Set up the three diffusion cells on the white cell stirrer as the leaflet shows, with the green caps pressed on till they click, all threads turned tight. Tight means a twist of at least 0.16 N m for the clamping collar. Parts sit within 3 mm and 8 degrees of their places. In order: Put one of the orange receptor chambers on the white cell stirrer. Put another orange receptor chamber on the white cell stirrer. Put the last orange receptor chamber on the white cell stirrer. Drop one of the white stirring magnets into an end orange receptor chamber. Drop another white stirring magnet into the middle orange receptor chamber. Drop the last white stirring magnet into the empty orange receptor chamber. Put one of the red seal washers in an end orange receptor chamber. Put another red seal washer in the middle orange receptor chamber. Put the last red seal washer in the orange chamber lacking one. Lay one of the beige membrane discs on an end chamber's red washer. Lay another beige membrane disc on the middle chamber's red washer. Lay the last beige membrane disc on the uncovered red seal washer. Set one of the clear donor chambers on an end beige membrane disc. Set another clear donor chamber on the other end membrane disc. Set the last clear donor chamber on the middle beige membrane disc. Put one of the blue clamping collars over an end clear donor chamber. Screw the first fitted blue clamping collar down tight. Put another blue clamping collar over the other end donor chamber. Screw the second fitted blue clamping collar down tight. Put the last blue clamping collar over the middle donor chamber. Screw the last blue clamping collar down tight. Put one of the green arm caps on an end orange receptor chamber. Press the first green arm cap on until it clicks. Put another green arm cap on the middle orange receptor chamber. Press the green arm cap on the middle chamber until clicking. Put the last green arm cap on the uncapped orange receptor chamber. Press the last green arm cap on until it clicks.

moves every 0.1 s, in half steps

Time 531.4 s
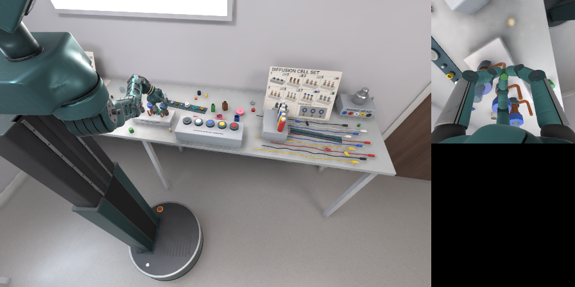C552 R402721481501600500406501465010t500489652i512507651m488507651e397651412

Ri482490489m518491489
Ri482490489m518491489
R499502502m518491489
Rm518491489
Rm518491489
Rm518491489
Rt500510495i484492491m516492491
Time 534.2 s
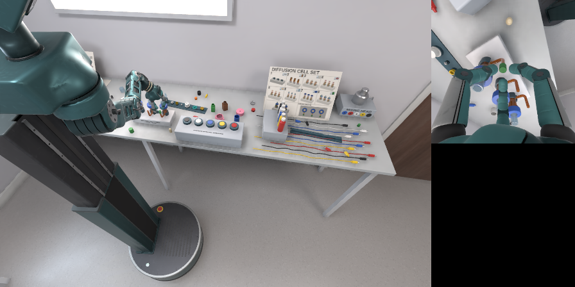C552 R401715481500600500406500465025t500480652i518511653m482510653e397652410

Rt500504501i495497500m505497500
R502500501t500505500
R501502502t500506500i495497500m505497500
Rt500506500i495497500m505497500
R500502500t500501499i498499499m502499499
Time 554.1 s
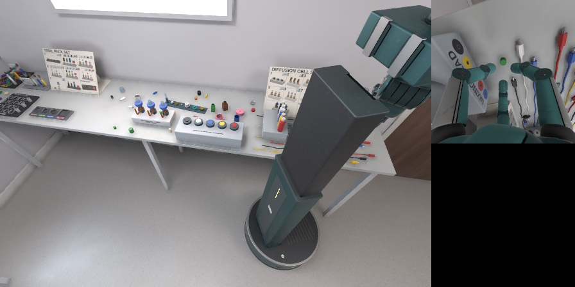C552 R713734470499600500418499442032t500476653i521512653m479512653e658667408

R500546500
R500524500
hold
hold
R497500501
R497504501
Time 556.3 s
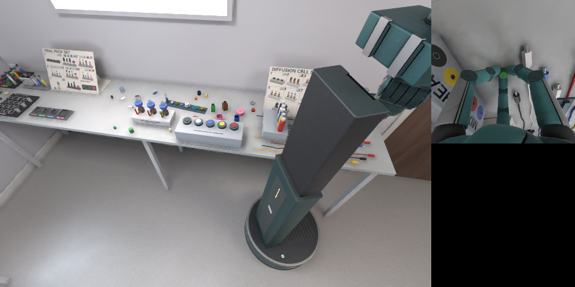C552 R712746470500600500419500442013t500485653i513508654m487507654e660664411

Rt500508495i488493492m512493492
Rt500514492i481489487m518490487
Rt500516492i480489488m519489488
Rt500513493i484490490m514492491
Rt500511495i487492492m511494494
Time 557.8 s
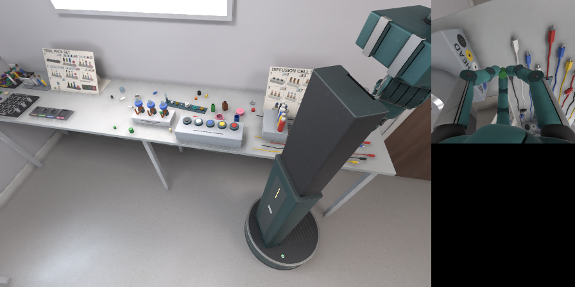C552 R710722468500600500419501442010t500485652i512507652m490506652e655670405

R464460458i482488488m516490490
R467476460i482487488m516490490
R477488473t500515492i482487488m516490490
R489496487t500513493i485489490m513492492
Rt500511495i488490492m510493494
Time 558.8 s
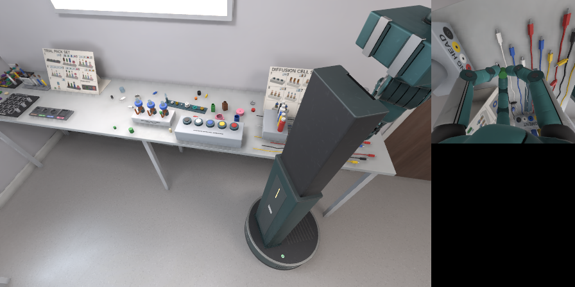C552 R703716460500600500419500442010t500485652i512507652m490506652e650674398

Ri488489492m510493494 B494500499
Ri488489492m510493494 B490500498
Ri488489492m509493494 B486500497
Ri488489492m509493494 B482500496
Ri488489492m509493494 B478500495
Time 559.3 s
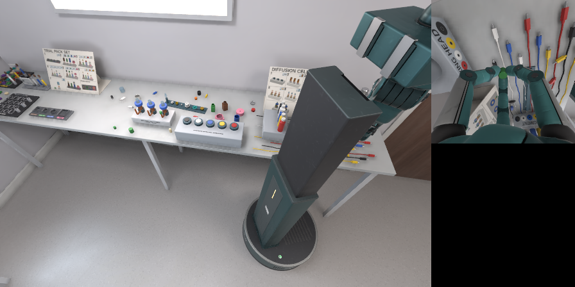C552 R699716458500600500418500443010t500485652i512507652m489506652e645674397

Ri488489492m509493495 B473500495
Ri488489492m509493495 B469500494
Ri488489492m509493495 B466500493
Ri488489492m509493495 B463500492
Ri488489492m509493495 B458500492
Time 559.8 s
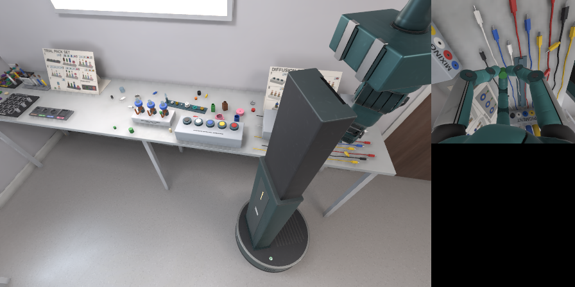C552 R685716453500600500417500444010t500485652i512507652m489506652e630674393

Rt500513494i488489492m509493495 B454500491
Ri489489492m509493495 B451501490
Ri488488492m509493495 B449501489
Ri488488492m509493495 B445501490
Ri488488492m509493495 B442501491
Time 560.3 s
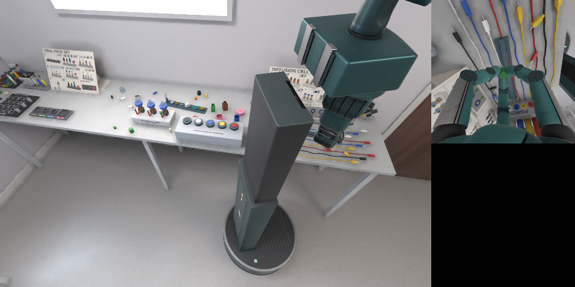C552 R663716445500600500415500447010t500486652i512507652m489506652e606674387

Ri488488492m509493495 B439501489
Rt500513493i488488491m509492494 B436501489
Ri488488491m510492494 B434501488
Ri487487491m510492494 B432501488
Rt501514493i487487491m510492494 B430501487
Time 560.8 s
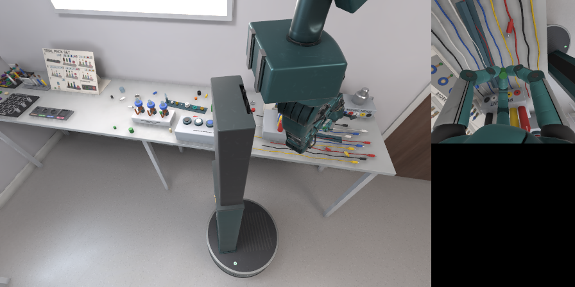C552 R633716436500600500413500451010t500486652i512507652m489506652e574674381

Ri487487491m511491494 B428501487
Ri487487491m511491494 B426501486
Ri486487491m511491493 B424501486
Ri486487490m511491492 B423501486
Ri486486490m511491492 B422501486
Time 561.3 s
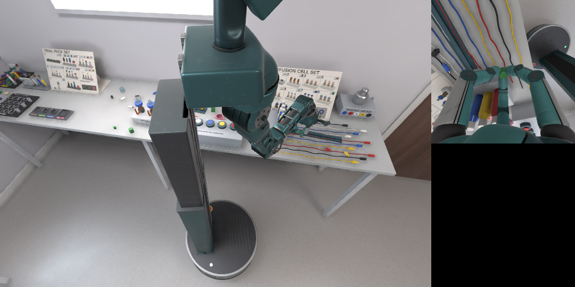C552 R599716428500600500410500456010t500486652i512507652m490506652e537674376

Ri486486490m510492493 B421501485
Rt501513494i488488492m508493496 B421501485
Ri488488492m508493496 B420501485
Rt501513493i488488492m508493495 B421501485
Ri488488491m509493494 B419501485
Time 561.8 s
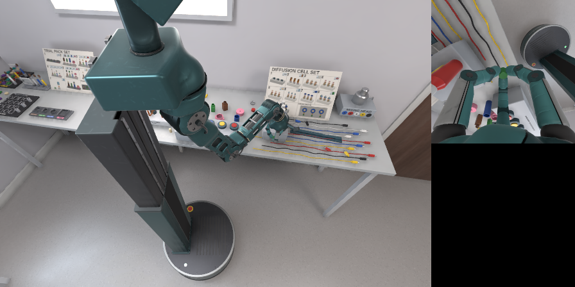C552 R562716421500600500408500460011t500486652i512507652m489506653e497674372

Rt501513493i488487491m509493494 B420501485
Rt501513493i488487491m509492494 B421501485
Rt501513493i487487491m509492494 B422501484
Ri487487491m510492494 B422501485
Rt501514493i487486491m510492494 B423501486
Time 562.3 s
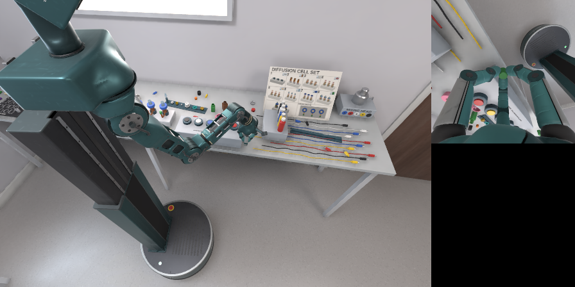C552 R525716416500600500406500466010t500486652i512507652m489506652e458674371

Ri486486490m511492493 B424501486
Rt501514492i486486490m511491493 B426501486
Ri486486490m511491493 B428501486
Rt501515492i485486490m511491493 B430501487
Rt501514493i485485490m511491493 B432501487
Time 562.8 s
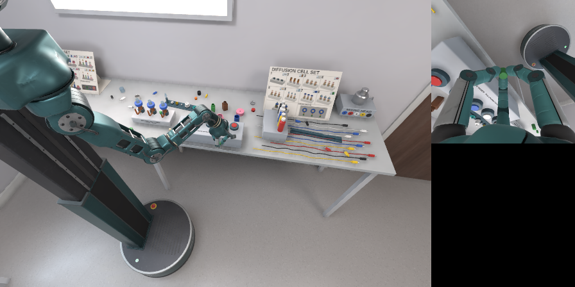C552 R490716413500600500405500470010t500486652i512507652m489506652e421674371

Rt501514493i485485490m511491493 B434501488
Rt501514493i485485489m511491493 B438501488
Rt501514492i485485489m511491493 B440501489
Rt501514492i485485489m511491493 B442501490
Rt501514492i485485489m511491493 B446501491
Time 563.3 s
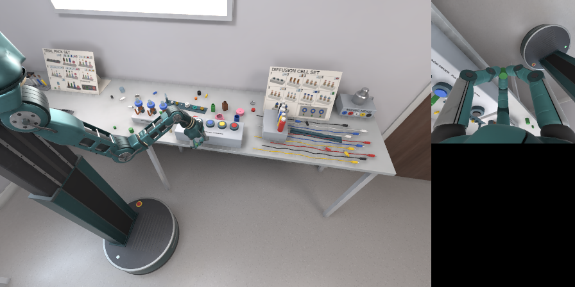C552 R461716412500600500403500475010t500486652i512507653m489506652e390674373

Rt501514493i485485489m511491493 B449501491
Rt501514493i485485489m512491493 B452501492
Rt501515492i485485488m512491492 B455500493
Rt501515492i484484488m513491492 B459500494
Rt501515492i484484488m512491492 B463500493
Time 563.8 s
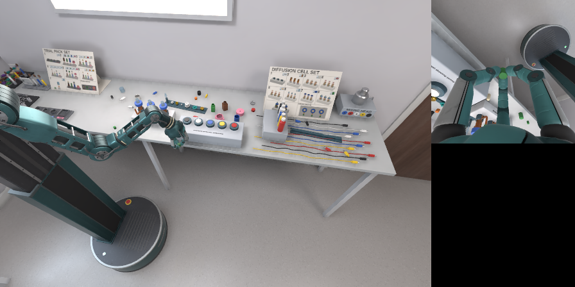C552 R438716412500600500403500477010t500486652i512507652m489506652e366674376

Rt501515492i484484488m513490492 B466500492
Rt501515492i484484488m513490492 B471500494
Rt501516492i484484488m513490492 B475500495
Rt501516492i484484488m513490492 B479500496
Rt501516492i484484488m513490492 B482500496
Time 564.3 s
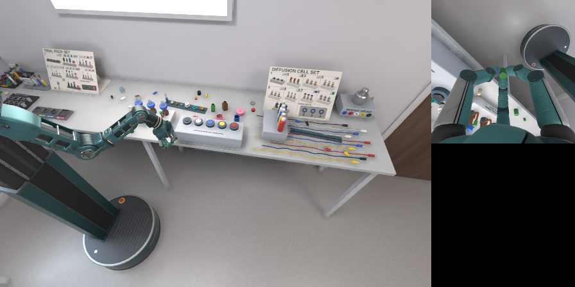C552 R425716412500600500402500479010t500486652i512507652m490506652e352674377

Rt501516491i484484487m513490491 B486500496
Rt501516491i484484487m513490491 B491500497
Rt501516492i484484488m513490492 B496500498
Rt501516491i484484488m512490492
Rt501516491i484484488m512490492
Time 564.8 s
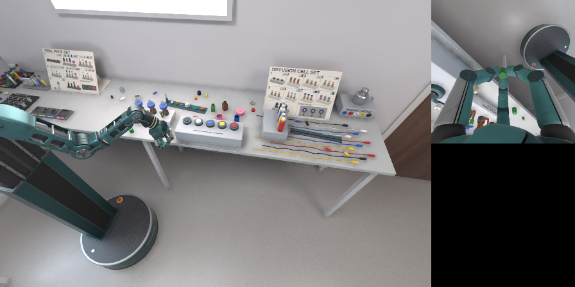C552 R421716412500600500402500480010t500486652i512507652m490506652e348674378

Rt501516491i484484488m512490492
Rt501516491i484484488m512490492
Rt501516491i484484488m512490492
Rt501516491i484483488m512490492
Rt501516491i484483488m512490492
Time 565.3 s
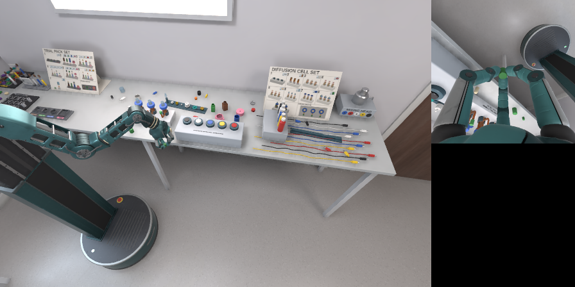C552 R421716412500600500402500480010t500486652i512507652m490506652e348674378

Rt501516491i484483488m512490492
Rt501516492i484483488m512490493
Rt501516492i484483488m512490493
R498498504t501516491i484483487m512490492
R486496523500498500500t501516492i484483488m512490492
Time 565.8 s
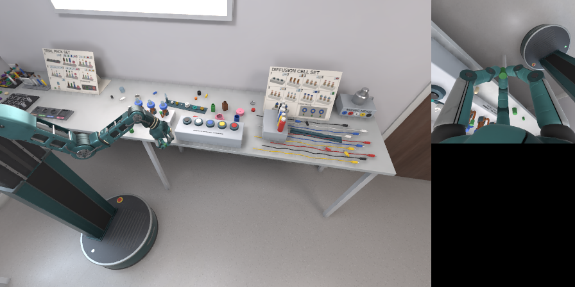C552 R421716412500600500402500480010t500486652i512507652m490506652e348674378

R475492546500496500500t501516492i484483488m512490492
R463488568500494500500t501516492i484483488m512490492
R455484584500494500500t501516491i484483487m512490492
R450484591500494500500t501516491i484483487m512490492
R448484593500492500500t501516491i485483488m511490492
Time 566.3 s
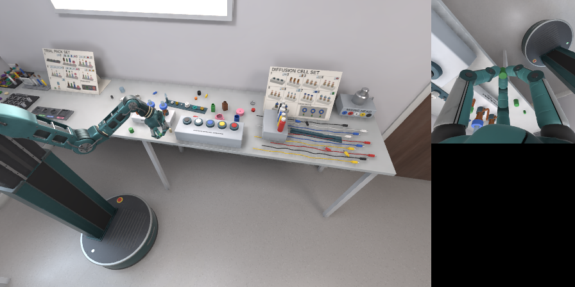C552 R412713430500600500403500476010t500486652i512507652m490506652e346673385

R446484595500492500500t501516491i485483488m511490492
R448484595500494500500t501516491i485483488m511490492
R448484595502494502500t501516491i485483488m511490492
R448484593502494502500t501516492i485483488m511490493
R448484595500496500500t501516492i485483488m511490493
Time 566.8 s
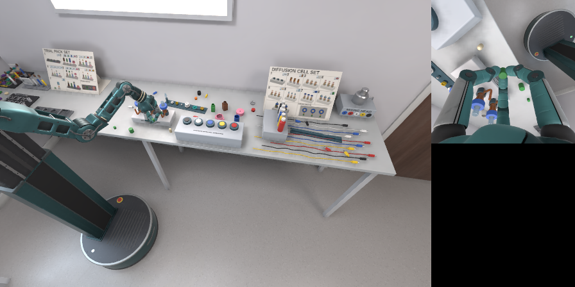C552 R398709454500600500405500470010t500486652i512507652m490506652e343669398

R448482595500496500500t501516492i485483488m511490493
R448484593t501516492i485483488m511490493
R450486589500498500500t501516491i485483488m511490493
R455496580500498500500t501516491i485483488m511490493
R463506566502496500500t501516491i485482488m511490493
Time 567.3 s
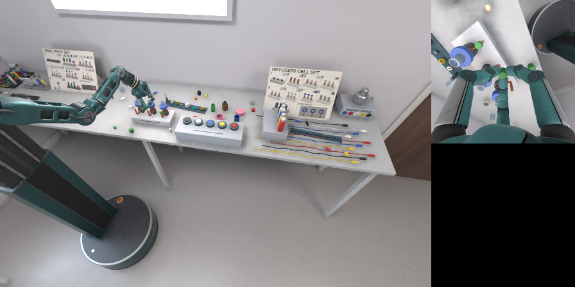C552 R385705478500600499405500467010t500486652i512507652m490506652e341658414

R475520544t501516491i485483488m511490492
R485526525502496500500t501516491i485482488m511490492
R493520509500498500500t501516491i485482488m511490492
Rt501516491i485482488m511490493
Rt501516491i485482488m510490493
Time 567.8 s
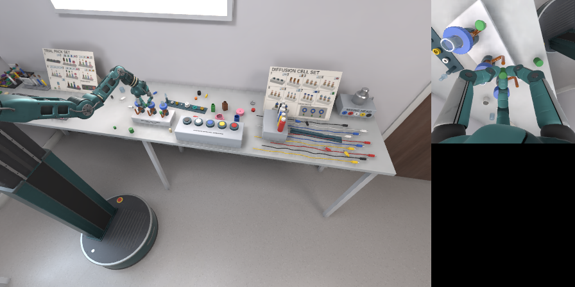C552 R382710485500600499406500465010t500486652i512507652m490506652e339655418

Rt501516491i485482488m510490493
R500502498t501516491i485482488m510490493
R500520500t501516491i485482488m510490493
R500538500t501516491i485482488m510490493
R498542500t501516491i485482488m510490493
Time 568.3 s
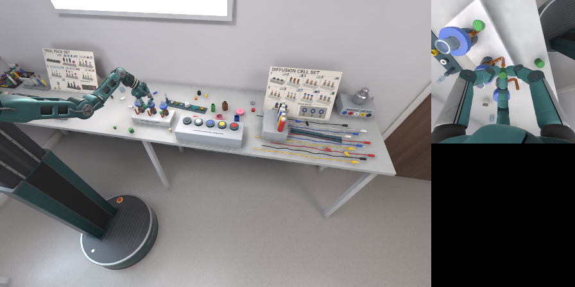C552 R382714485500600499406500465010t500486652i512507652m490506652e339655418

R498532500502500498500t501516491i485482488m510490493
R500518500t501516491i485482488m510490493
Rt501516491i485483488m510490493
Rt501516491i485483488m510490493
Rt501516491i485483488m510490493
Rt501516491i485483488m510490493
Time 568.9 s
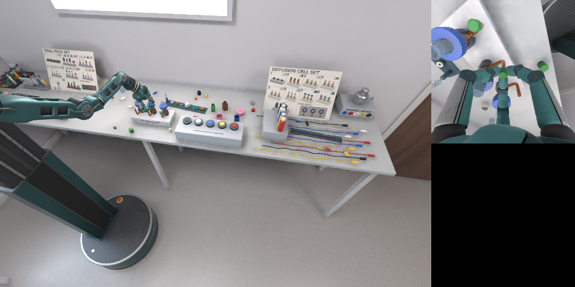C552 R382718485501600500406501465010t500486652i512507652m490506652e339656418

R500506500t501516491i485483488m510490493
R500510500t501516491i485483488m510490493
R500512500t501516491i485483488m510490493
R500510500t501516491i485483488m510490493
R500510500t501516491i485483488m510490493
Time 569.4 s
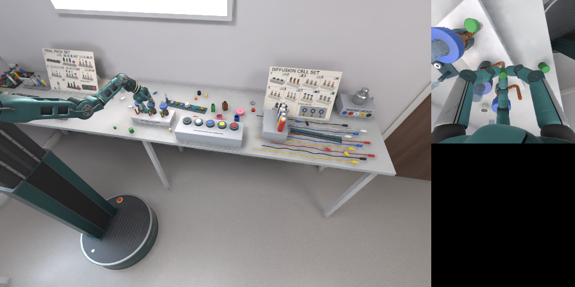C552 R381721485501600500406501465010t500486652i512507652m490506652e339655418

R500506502t501516491i485483488m510490493
R500504502t501516492i485483488m510490493
Rt501516492i485483488m510490493
Rt501516492i485482488m510490493
Rt501516492i485482488m510490494
R500502502t501516492i485482488m509490494
Rt501516492i485482488m509490494
Rt501516491i485483488m510490493
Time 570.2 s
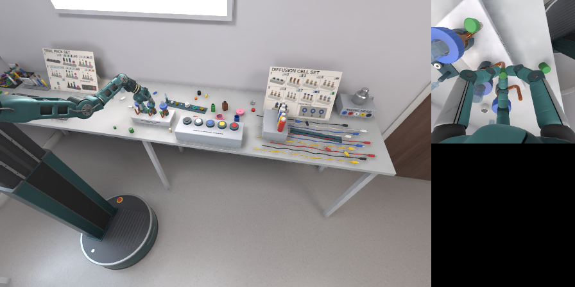C552 R382721485501600500406501465010t500486652i512507652m490506652e339655418

R500502500t501516491i485483488m510490493
Rt501514493i486486490m508492495
Rt500506498i494493497m503496498
Rt500499500i500500501m499500500
Rt500499500i501500500
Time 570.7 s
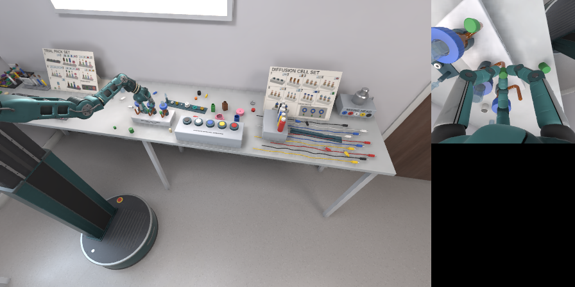C552 R381721485501600500406501465013t500485652i513508653m489507652e339655418

Rt500498500i501501499m499501500
Ri501501499m498501500
Rt500496500i503502500m495503500
Rt500496500i504502500m494503500
hold
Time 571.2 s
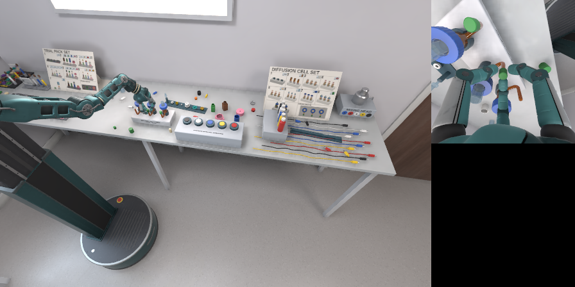C552 R381721485501600500406501465023t500480652i517510653m484509652e339655418

hold
hold
hold
R500498500
R500490500
R500480498
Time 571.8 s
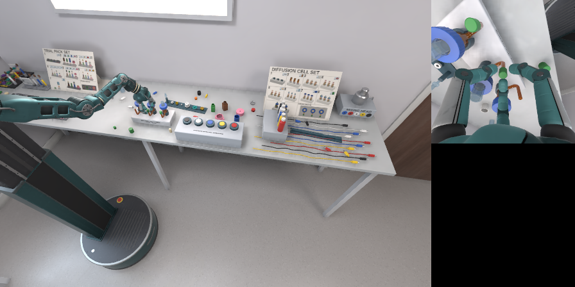C552 R382720485501600500406501465025t500479652i518511653m482510652e339655418

R502472496
R502472496
R500480498
hold
hold
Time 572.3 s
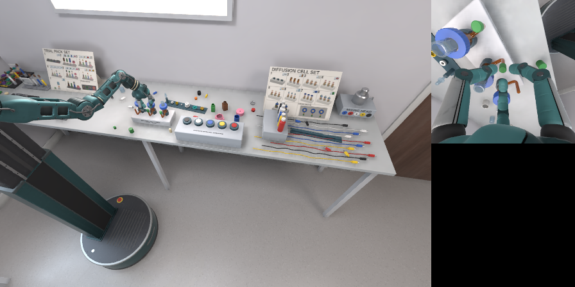C552 R382715484501600500406501465025t500479652i518511653m482510652e339656417

hold
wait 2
Rt500504500i496498500m504498500
R502502502500500502500t500505500i495497500
R502504502498500502500t500505500m504498500
R502504502t500505500i495497500m504497500
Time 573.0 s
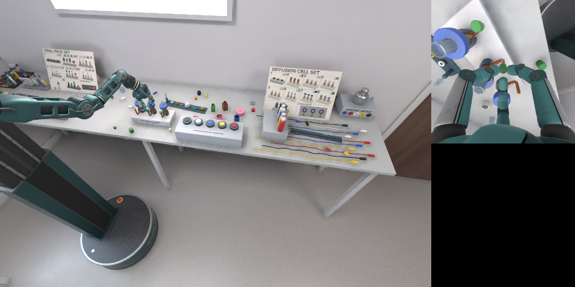C552 R382716485500600499406499465015t500485652i514508653m486508652e340655418

Rt500505500i495497500m504497500
Rt500504500m504497500
R500502500t500503499i495497498m505497498
R500506498t500501500i499499500m501499500
R500508500502500498500m501500500
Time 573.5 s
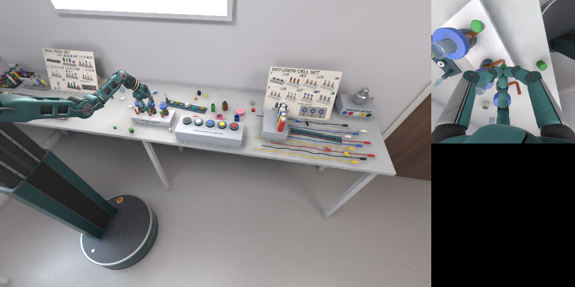C552 R382716485500600499406500465004t500490652i509505652m491505652e340655418

R500508500
R500506502
R500508502
R500510502
R500512504
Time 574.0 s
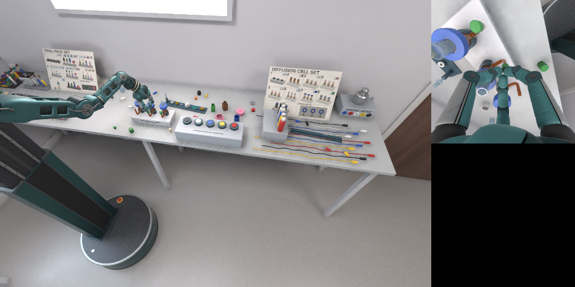C552 R382717485501600500406501465004t500489652i509505652m491505652e339655418

R500516504
R499518506
R499520506
R501524506
R501526506i499499501
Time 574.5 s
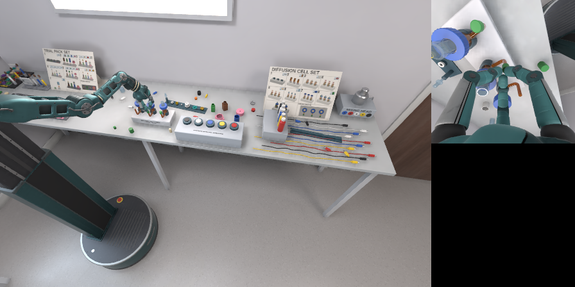C552 R382718485501600500406501465005t500489652i510506652m491505652e340653419

R501528506
R501528508i498499501
R501530510
R501534510
R505506509500500500500i497498501
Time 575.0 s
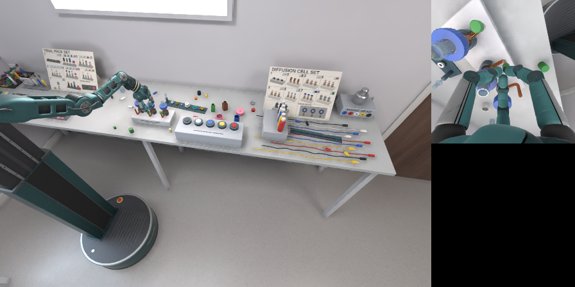C552 R382718485501600500406501465005t500489652i511506652m491505652e340652420

Ri496498501
hold
Ri497498500
Ri495497499
Ri495497499
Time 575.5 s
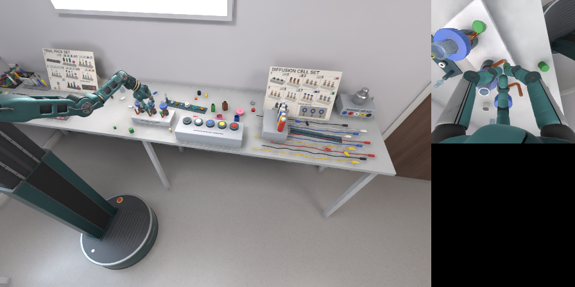C552 R383717485501600499406501465004t500489652i509505653m491505652e340653420

R498512502500500502500
R494512495502500502500
R495512493i497498498
R494512495502500502500
hold
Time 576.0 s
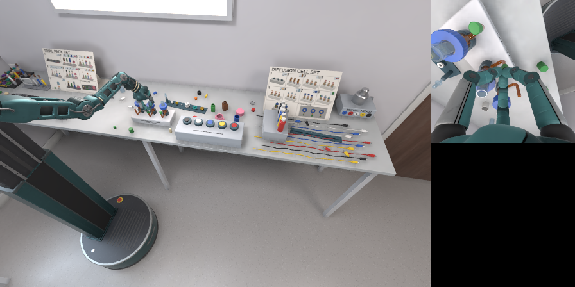C552 R382718484500600500406500465002t500489652i506503651m491505652e339655418

Ri501500500
Ri501501501
R498506502t500495500i507504501m495503500
R498500500t500489500i514508501m491505500
R498492500i516509502
R498484500i514508502
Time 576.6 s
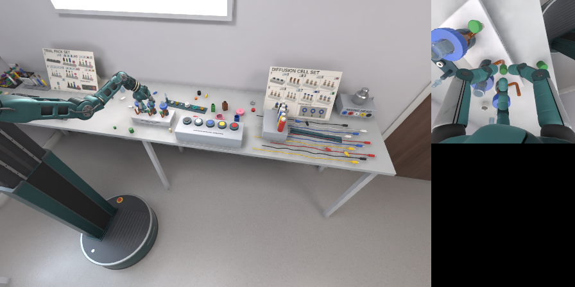C552 R382717485500600500406500465024t500479653i519511652m483510652e339656417

R500484500i504502501
R500492498i498499500m499501500
hold
R500500500
hold
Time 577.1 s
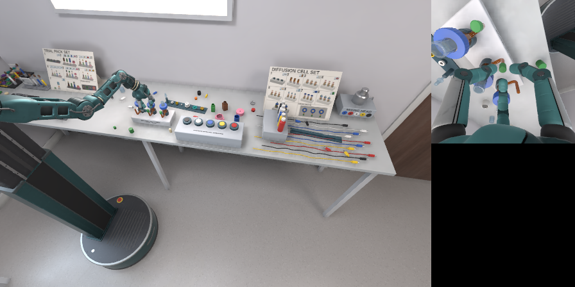C552 R382715484500600500406500465026t500479652i519511653m482510652e339656417

hold
R480482496500498500500t500497500i502501500m497502500
R457468491500494500500
R427476488500492500500
R405496484500490500500
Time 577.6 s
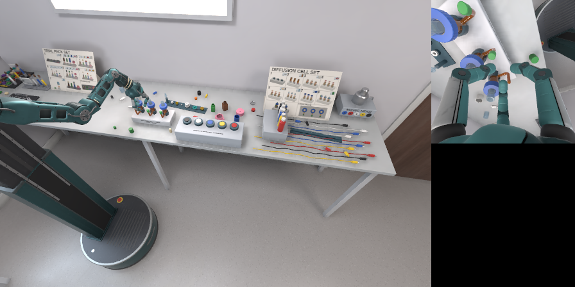C552 R371711483500600501408500461032t500476653i521512653m479512652e335660414

R389510480498488500500
R385516480498488500500
R385518482498486500500
R385520482500484502500
R387520480500484502500
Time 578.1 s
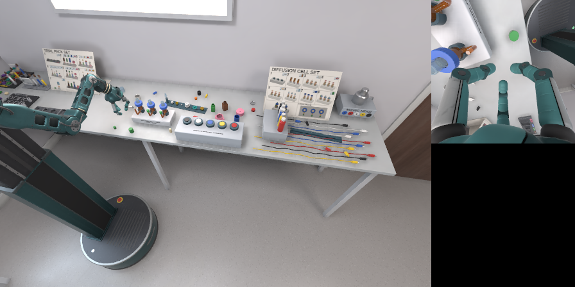C552 R342715478500600500413500450032t500476653i521512653m479512652e320670406

R389524480500484502500
R401542484498486500500
R417564487498490500500
R447578490500494502500
R474578495
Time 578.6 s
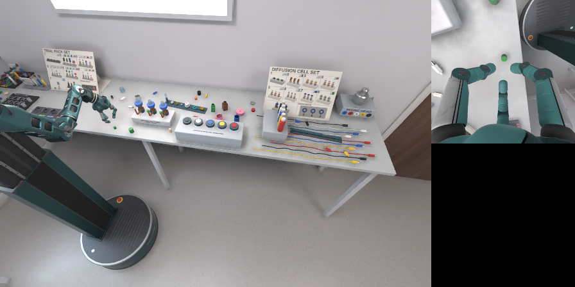C552 R321729474500600500418500442032t500476653i521512653m479512652e312674399

R494566497
R500550500500500500500
R500528500
hold
hold
